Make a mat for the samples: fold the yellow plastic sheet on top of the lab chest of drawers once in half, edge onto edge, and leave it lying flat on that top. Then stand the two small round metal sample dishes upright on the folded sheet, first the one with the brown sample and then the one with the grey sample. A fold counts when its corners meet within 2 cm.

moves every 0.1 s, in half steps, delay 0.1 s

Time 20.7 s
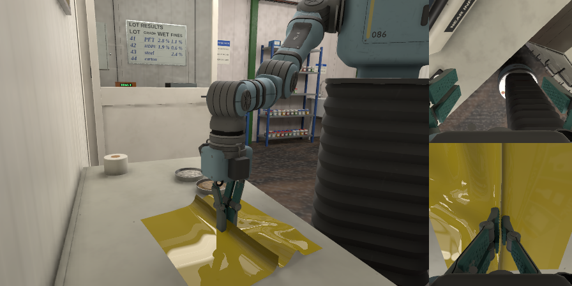C513 R510564364500600500416500446002e541496414 L624518302500600500408500538120e646474355

R502506501
hold
R502504501
R502484501
R502458501
R499438502
R501430503
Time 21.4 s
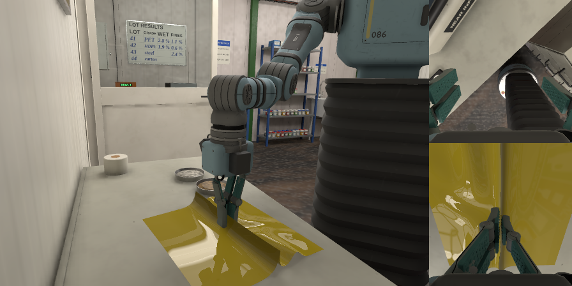C513 R510560363499600499416499446002e541498415 L624518301500600500408500538120e646474355

R499430502
R499432502
R500438500
R500450500
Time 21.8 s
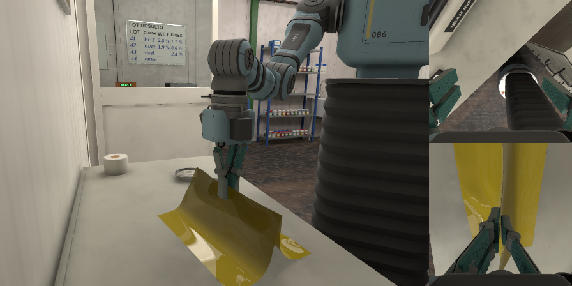C513 R510545364499600499416499446002e540497416 L624518301500600500408500538120e646474355

R500470500
hold
hold
hold
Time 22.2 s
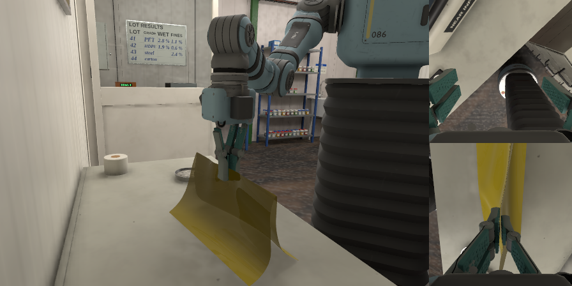C513 R510538364500600500416500446002e539495415 L624518301500600500408500538120e646474355

hold
hold
hold
hold
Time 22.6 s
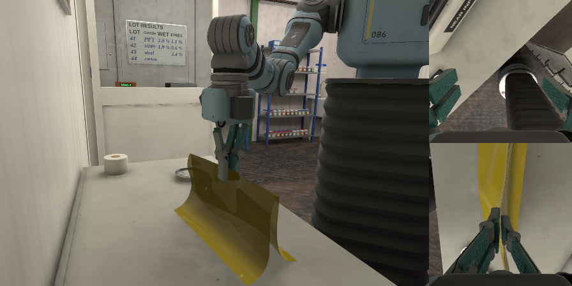C513 R510538364500600500416500446002e539495415 L624518301500600500408500538120e646474355

hold
hold
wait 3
R494488493494498508500
R488476484486496518500
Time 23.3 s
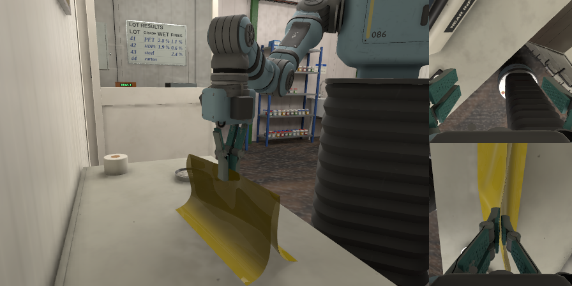C513 R510538364499600500416499446002e539495415 L624518301500600500408500538120e646474355

R483470479481494524500
R482468477477492527500
R480470476477492527500
R479474473477492527500
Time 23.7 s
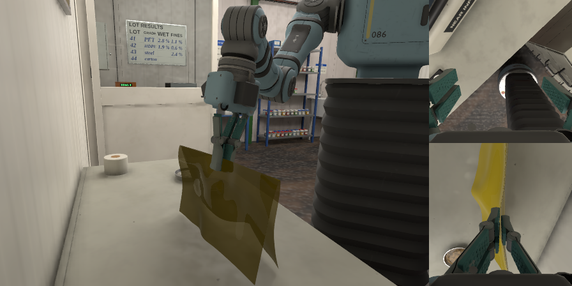C513 R506532359482597484421476443002e541499417 L624518301500600500408500538120e646474355

R475480472476492529500
R474484469476492529500
R473490466476492529500
R471498463476492529500
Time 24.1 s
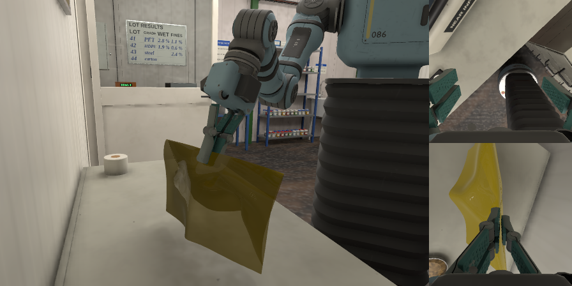C513 R501528353465588468431453445002e544503420 L624518301500600500408500538120e646474355

R467502461474492528500
R467502461474492528500
R469504462474492528500
R469504462475492531500
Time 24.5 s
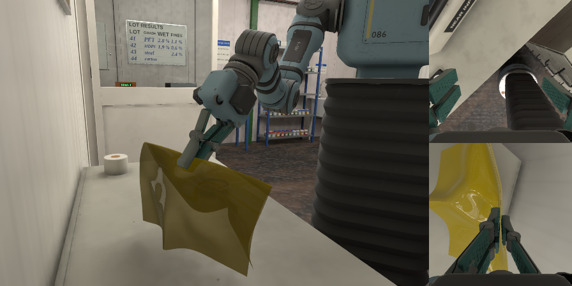C513 R494528344452573451446432451002e546506423 L624518301500600500408500538120e646474355

R471504463476492529500
R475506467477492527500
R488516484483494519500
R504526502489496510500
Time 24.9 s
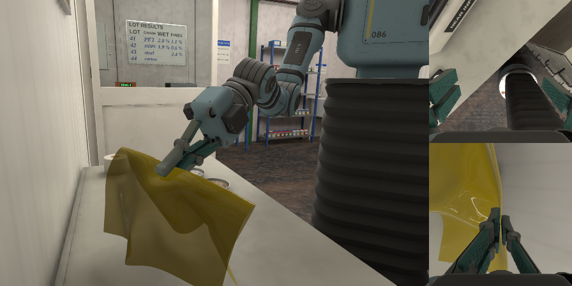C513 R488529337442554438463416461002e547509425 L624518301500600500408500538120e646474355

R518528519
R530526535499500502500
R540522544
R542518547
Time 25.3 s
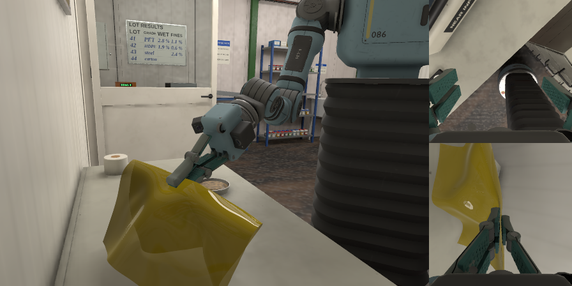C513 R493535342441550436466413463002e551513431 L624518301500600500408500538120e646474355

R542518547
R542520547
R543524545
R543526545
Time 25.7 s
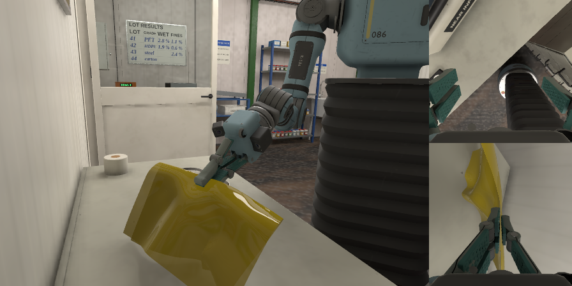C513 R502538352441550436466413463002e558519442 L624518301500600500408500538120e646474355

R541532546
R540538544
R537542540
R534544537
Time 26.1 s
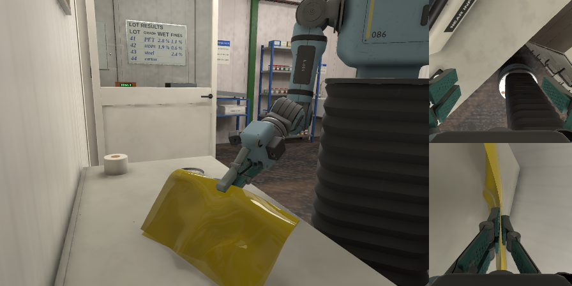C513 R511545361441550436466413463002e567523452 L624518301500600500408500538120e646474355

R528542530
R524540526
R523540523
R521540522
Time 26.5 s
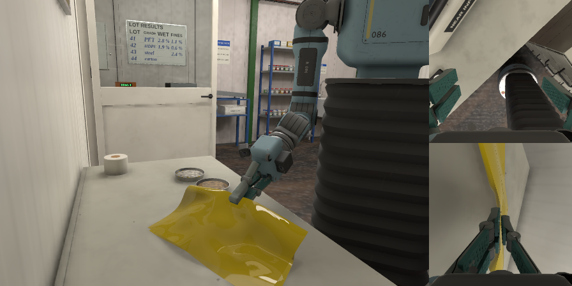C513 R517554367441550436466413463002e573524459 L624518301500600500408500538120e646474355

R517536521
R514532517
R510520511
hold
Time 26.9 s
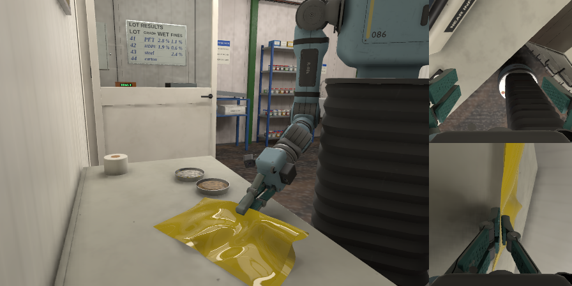C513 R520561371441550436466413463002e577524463 L624518301500600500408500538120e646474355

hold
hold
hold
hold
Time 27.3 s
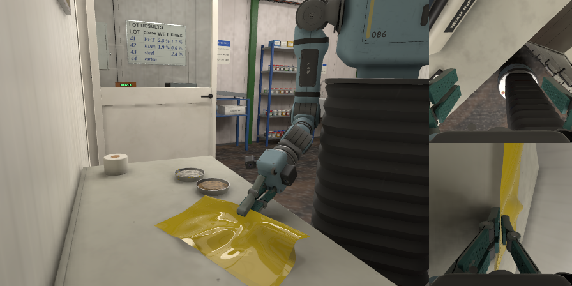C513 R521562372441550436466413463002e577523463 L624518301500600500408500538120e646474355

hold
hold
hold
hold
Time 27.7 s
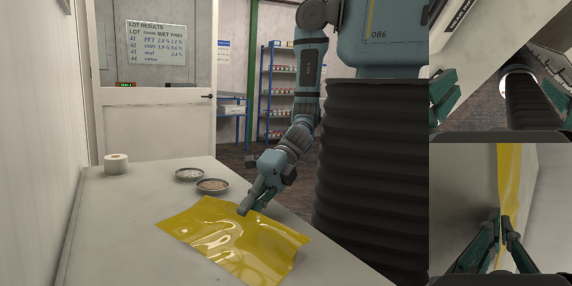C513 R521562372441550436466413463002e577523463 L624518301500600500408500538120e646474355

hold
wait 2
R500492500500500500511
R502486501500500500519
R505484504
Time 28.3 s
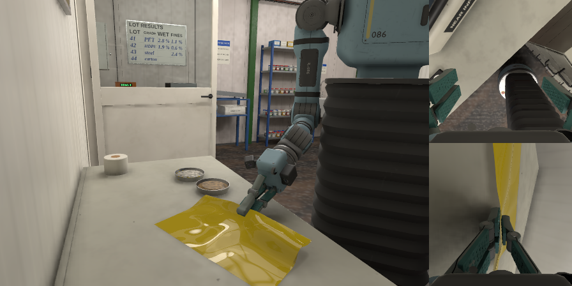C513 R520561372441550436466413463004e577523463 L624518301500600500408500538120e646474355

R509482510500500500508
R515480520
R524478526
R525480527
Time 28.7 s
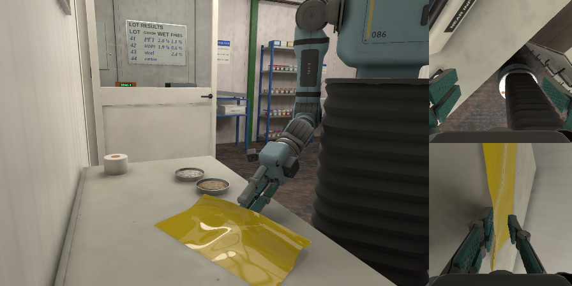C513 R522557374442550436466414463024e579523466 L624518301500600500408500538120e646474355

R521482522
R510490511
R503498503500500500503
R500500500
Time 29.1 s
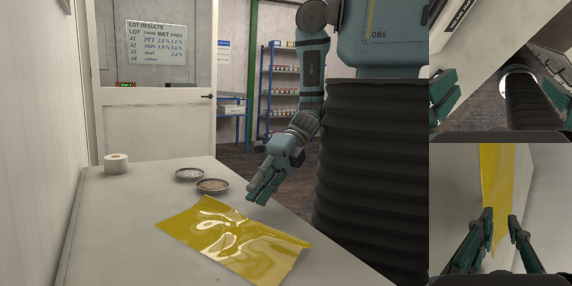C513 R527554378442550436466414463024e584522470 L624518302500600500408500538120e646474355

hold
hold
hold
R501496483507500494500
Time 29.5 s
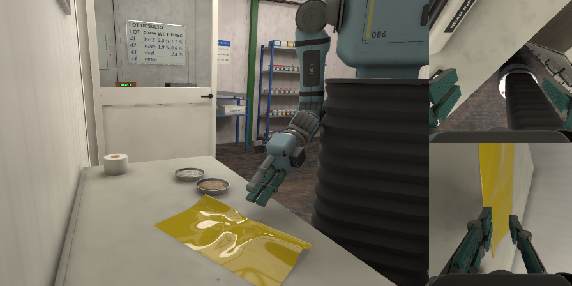C513 R527554378442551436466414463027e584522470 L624518301500600500408500538120e646474355

R504494462515500485500
R504492447523498477500
R506492442527496475500
R510494439527496475500
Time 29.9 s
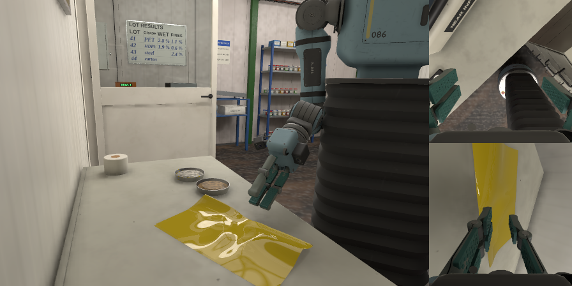C513 R527552370448564443457423453027e582523460 L624518302500600500408500538120e646474355

R512496438526496476500
R517500437525498478500
R522506435525498478500
R524510436522500479500
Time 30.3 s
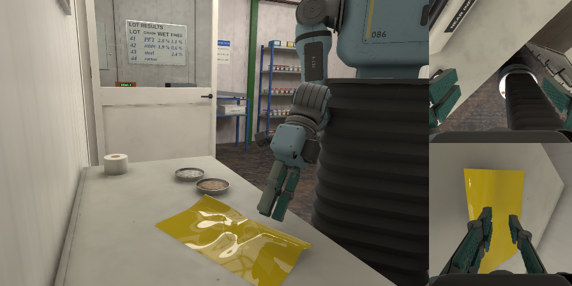C513 R530553357461581456447442439027e576520439 L624518301500600500408500538120e646474355

R524510441520500480500
R517516462513500486500
R512524483505498493500
R507528499501498498500
